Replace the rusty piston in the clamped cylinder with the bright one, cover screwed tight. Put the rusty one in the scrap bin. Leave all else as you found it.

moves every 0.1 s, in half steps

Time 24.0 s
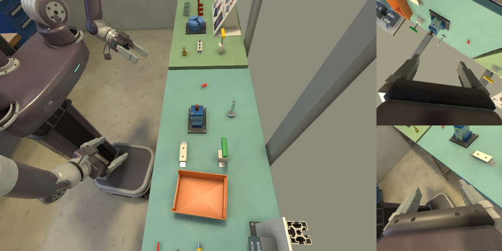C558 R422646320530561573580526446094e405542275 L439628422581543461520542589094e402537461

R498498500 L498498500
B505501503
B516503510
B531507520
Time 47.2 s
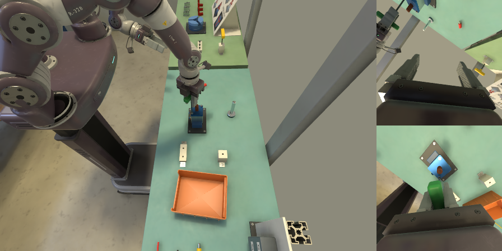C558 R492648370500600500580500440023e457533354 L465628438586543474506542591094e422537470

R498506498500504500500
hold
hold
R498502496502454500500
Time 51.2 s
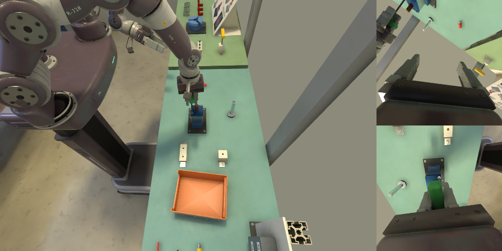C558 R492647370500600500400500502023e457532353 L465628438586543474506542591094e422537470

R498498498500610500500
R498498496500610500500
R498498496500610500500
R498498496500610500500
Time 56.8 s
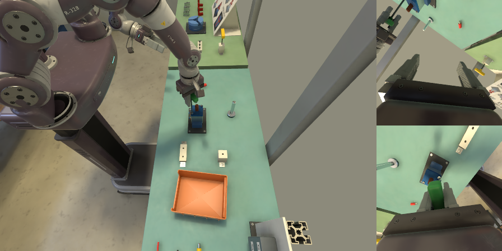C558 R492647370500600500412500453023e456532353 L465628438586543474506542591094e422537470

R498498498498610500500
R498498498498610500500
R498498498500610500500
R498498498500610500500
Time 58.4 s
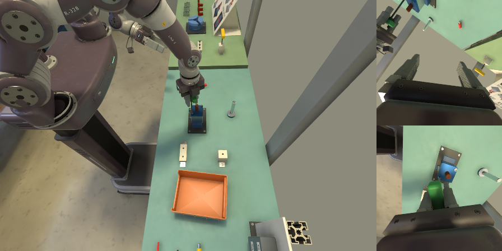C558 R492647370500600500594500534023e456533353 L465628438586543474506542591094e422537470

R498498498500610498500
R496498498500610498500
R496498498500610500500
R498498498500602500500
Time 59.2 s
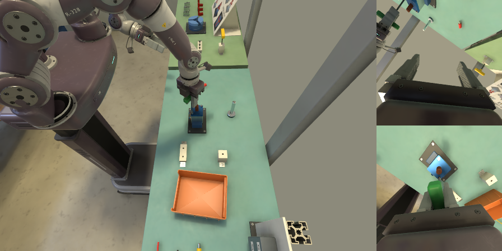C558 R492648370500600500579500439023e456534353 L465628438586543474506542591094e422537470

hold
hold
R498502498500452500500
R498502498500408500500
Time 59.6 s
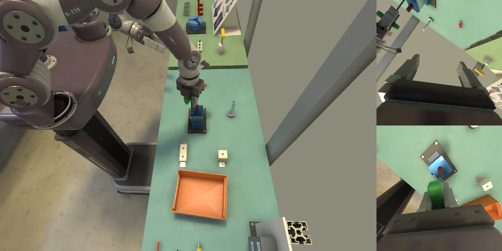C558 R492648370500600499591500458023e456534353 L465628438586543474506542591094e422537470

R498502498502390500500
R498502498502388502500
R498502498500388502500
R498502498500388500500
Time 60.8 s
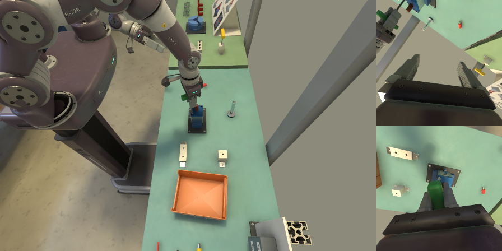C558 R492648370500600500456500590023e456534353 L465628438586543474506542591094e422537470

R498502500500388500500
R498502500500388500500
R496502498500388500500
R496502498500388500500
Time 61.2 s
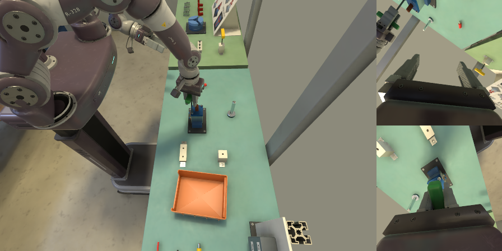C558 R492648370500600499404501529023e456534353 L465628438586543474506542591094e422537470

R498502498500388502500
R498502498500388502500
R496502498502388500500
R496502498502388500500
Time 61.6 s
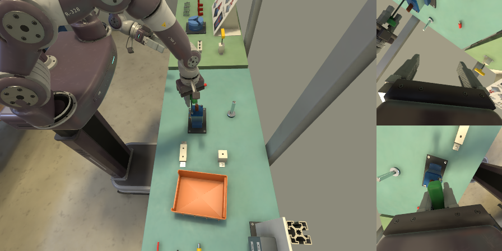C558 R492648370500600500413500450023e456534353 L465628438586543474506542591094e422537470

R496502498500388500500
R496502498500388502500
R496502498500386502500
R496502498502394502500
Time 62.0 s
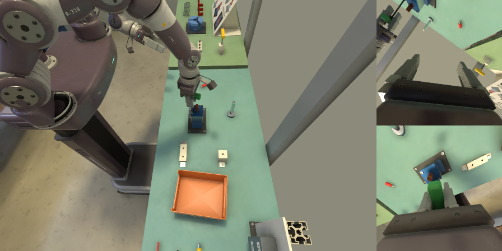C558 R492648370500600499477499403023e456534353 L465628438586543474506542591094e422537470

R496502496502434500500
R496502498502476500500
R498502498500494500500
hold
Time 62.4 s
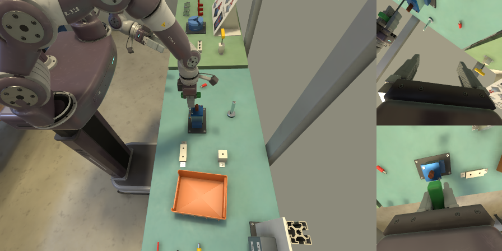C558 R492648370500600500497500400023e456533353 L465628438586543474506542591094e422537470

hold
R498494498
R496484498500502500500
R498472498500516500500
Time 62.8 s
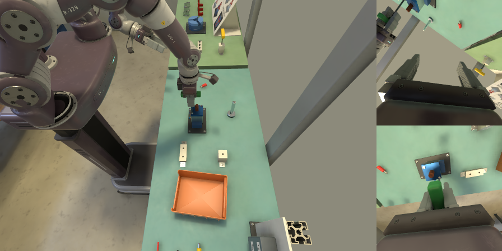C558 R492646370500600500495500400023e455532353 L465628438586543474506542591094e422537470

R500462500500530500500
R511456509500536500500
R524454522500538500500
R540470534500538500500
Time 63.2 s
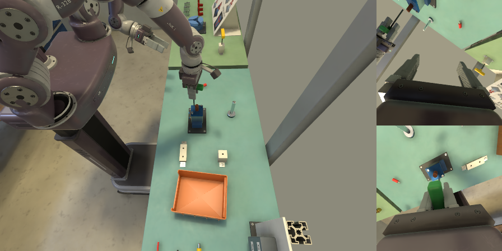C558 R495638372500600499471500404023e454528353 L465628438586543474506542591094e422537470

R548490541500538500500
R537506531502538500500
R522514516502542498500
R506512503500566498500
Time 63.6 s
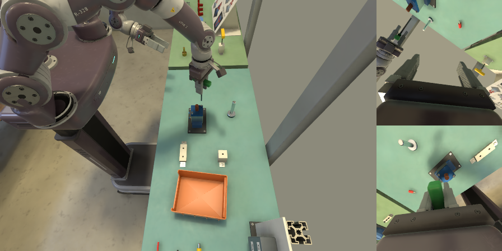C558 R503639379500600500444500417023e457534356 L465628438586543474506542591094e422537470

R498504498500594498500
R498502498500608500500
R498502498500610500500
R498502498500610500500
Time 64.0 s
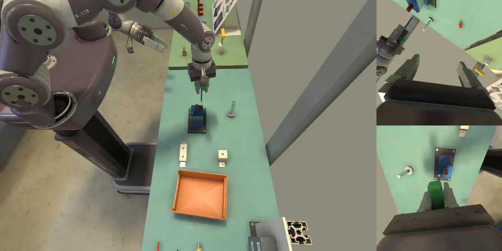C558 R503640380500600500401500487023e458535357 L465628438586543474506542591094e421537470

R498502498500610498500
R500502498500610498500
R498502498500610500500
R498502496502610500500
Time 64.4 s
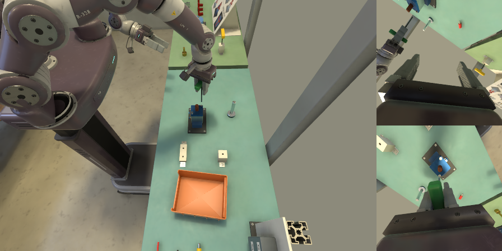C558 R503641380500600500423500564023e458536357 L465628438586543474506542591094e421537470

R498502496500610500500
R498502498500610500500
R498502498500610498500
R498502496500610498500
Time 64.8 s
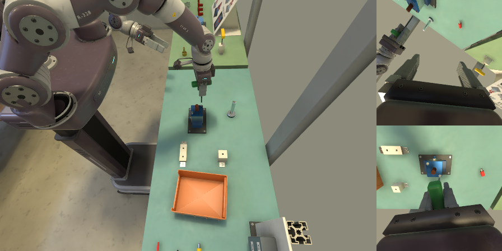C558 R503642379500600500495500600023e458537357 L465628438586543474506542591094e422537470

R498500496500610500500
R498500498502610500500
R498502498500610498500
R498502498500610498500
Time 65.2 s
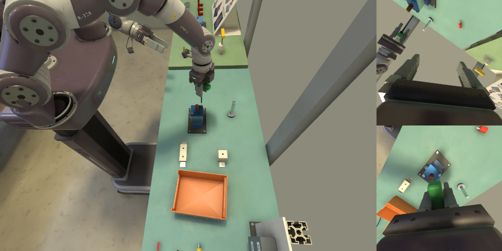C558 R503643379500600500570500572023e458537357 L465628438586543474506542591094e422537470

R498502498500610500500
R498502498500610500500
R498502498500604498500
R498500498500568498500
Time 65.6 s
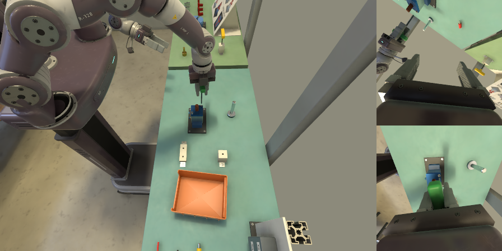C558 R503644379500600500600500503023e458538357 L465628438586543474506542591094e421537470

R498498498500530500500
R498496498500508500500
hold
hold
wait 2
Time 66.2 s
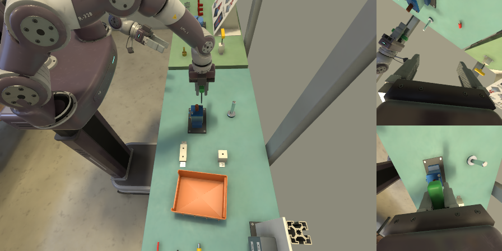C558 R503643379500600500600500497023e458538357 L465628438586543474506542591094e421537470

R498498496500502500500
hold
hold
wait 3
R498506500502496500500
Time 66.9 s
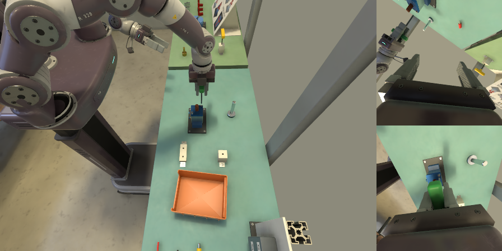C558 R503643379500600499600500496023e458538357 L465628438586543474506542591094e421537470

R498514502502494500500
R498518502500494500500
R498516502500494498500
R496514500
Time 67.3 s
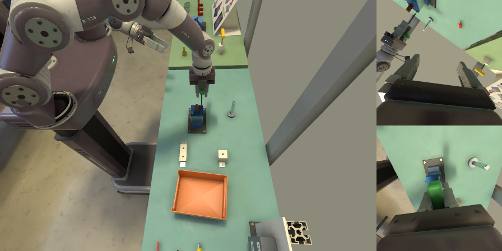C558 R503647380500600500600500500023e459540358 L465628438586543474506542591094e422537470

R496512498500498500500
R498508498
R498506498
hold
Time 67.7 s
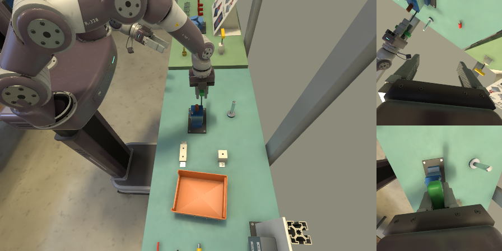C558 R503649380500600499600500501023e460542358 L465628438586543474506542591094e421537470

hold
R498502498502456500500
R498502498502412500500
R498502500500396500500
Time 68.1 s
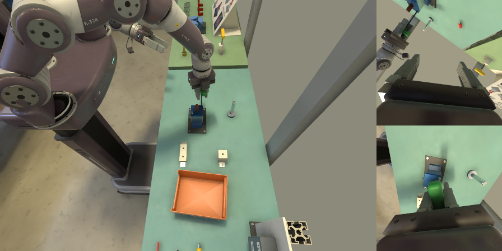C558 R503649380500600500595500532023e460542358 L465628438586543474506542591094e422537470

R498502500500394500500
R498502500500394502500
R498502498502394502500
R498502498502394500500
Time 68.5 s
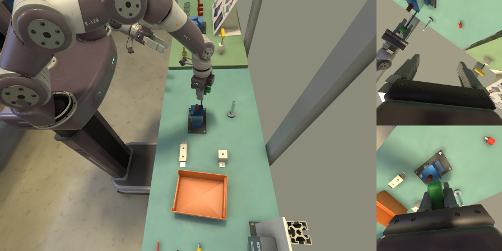C558 R503649380500600500536500593023e460542358 L465628438586543474506542591094e422537470

R498502498502394500500
R498502500500394500500
R498502500500394500500
R498502500500392500500
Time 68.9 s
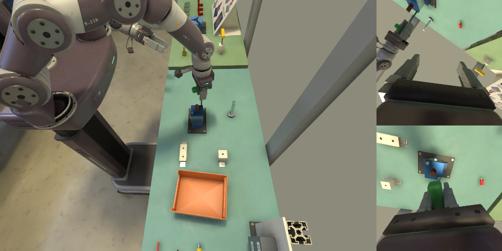C558 R503649380500600499459501591023e460542358 L465628438586543474506542591094e422537470

R498502500502392500500
R498502498502394500500
R498502498502394500500
R498502500500394500500
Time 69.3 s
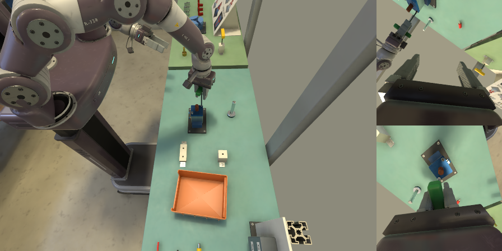C558 R503649380500600500411500545023e460542358 L465628438586543474506542591094e422537470

R498502500500394500500
R498502498502394500500
R498502498502394500500
R498502498502394500500
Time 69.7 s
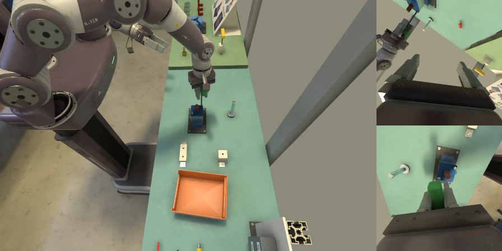C558 R503649380500600500409500459023e460542358 L465628438586543474506542591094e422537470

R498502498500394500500
R496502498500394500500
R496502498502394500500
R498502498502392500500
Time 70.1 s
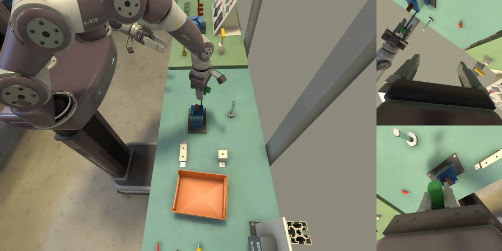C558 R503649380500600500464500407023e460542358 L465628438586543474506542591094e422537470

R498500498502400502500
R498496498500438500500
R496490498500484500500
R498490498500540500500
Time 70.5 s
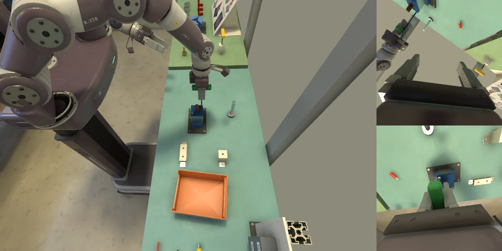C558 R503648380500600499495499400023e459541358 L465628438586543474506542591094e422537470

R498494498502586500500
R498498498500606500500
R498498498500610500500
R498498500500610498500
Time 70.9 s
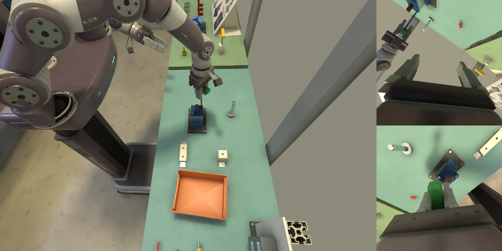C558 R503648380500600500426500433023e460541358 L465628438586543474506542591094e421537470

R498498498500608498500
R498498498500608500500
R498498498500610500500
R498498498500610500500
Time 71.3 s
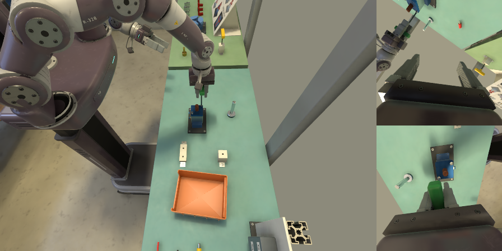C558 R503648380500600500400500508023e459541358 L465628438586543474506542591094e421537470

R498498498500610500500
R498498498500610500500
R498498498500610500500
R498498498500610500500
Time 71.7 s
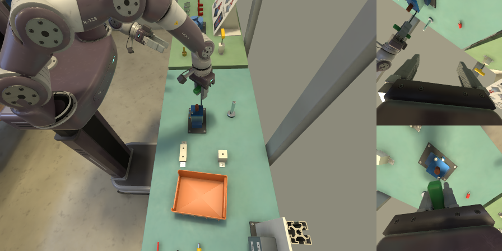C558 R503648380500600500438500578023e459541358 L465628438586543474506542591094e421537470

R500498498500610500500
R500498496500610500500
R498498496500610498500
R498498498500610498500
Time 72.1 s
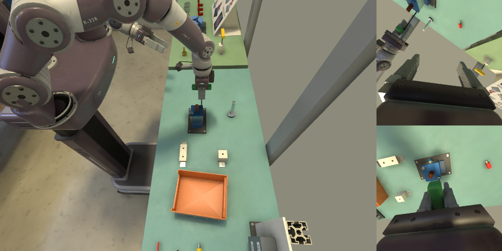C558 R503648380500600500515500599023e460541358 L465628438586543474506542591094e421537470

R498498498500610500500
R498498498500610500500
R498498496500610498500
R496498496500610498500
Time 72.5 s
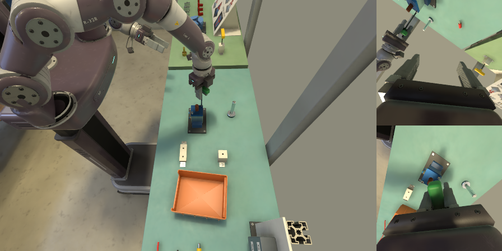C558 R503648380500600500582500557023e460541358 L465628438586543474506542591094e421537470

R496496498500610498500
R498496498500610500500
R498498498500610500500
R498500498500610498500
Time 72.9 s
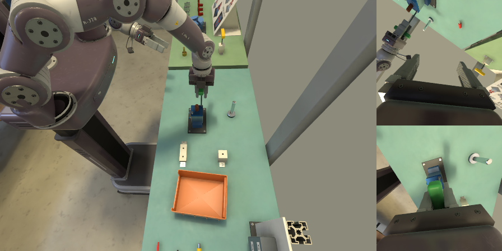C558 R503648380500600500598500478023e459541358 L465628438586543474506542591094e421537470

R498500498500602498500
R498504498500564498500
R498508498
R498506498500504500500
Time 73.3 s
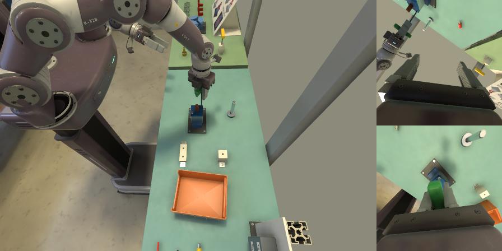C558 R503649380500600499582499443023e460542358 L465628438586543474506542591094e421537470

hold
hold
R498502498502454500500
R498502498502408500500
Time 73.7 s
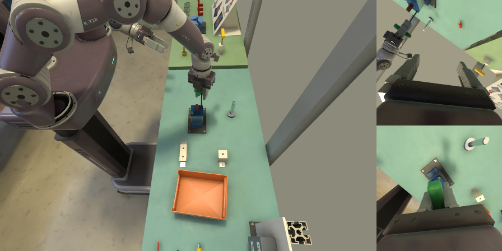C558 R503649380500600500588500453023e460542358 L465628438586543474506542591094e422537470

R498502498500390500500
R498502498500388500500
R498502498500388502500
R498502498500388502500
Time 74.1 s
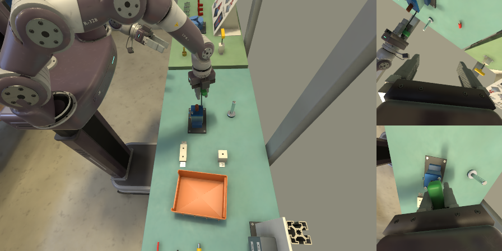C558 R503649380500600499591500541023e460542358 L465628438586543474506542591094e422537470

R498502498500388500500
R498502498502386500500
R498502498500386502500
R498502500500388502500
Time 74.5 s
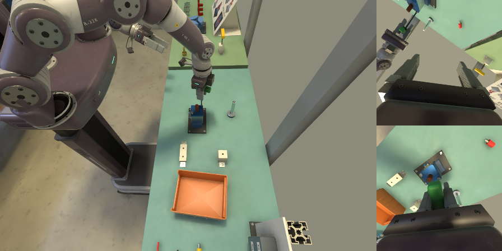C558 R503649380500600500531500595023e460542358 L465628438586543474506542591094e422537470

R498502500500388500500
R498502498502388500500
R498502498502388500500
R498502498500388500500
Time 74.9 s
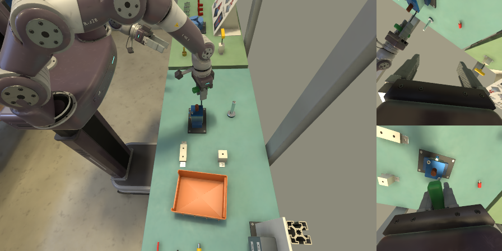C558 R503649380500600500452500588023e460542358 L465628438586543474506542591094e422537470

R498502500500388500500
R498502500500388500500
R498502498500388500500
R498502498502388500500
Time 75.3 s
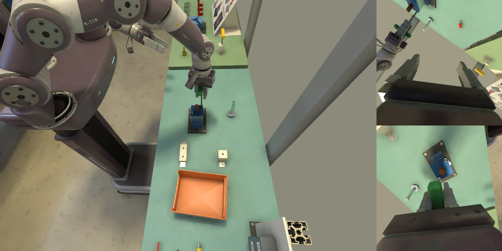C558 R503649380500600499403500525023e460542358 L465628438586543474506542591094e422537470

R498502498502388500500
R498502498500388500500
R498502498500388500500
R498502498502388500500
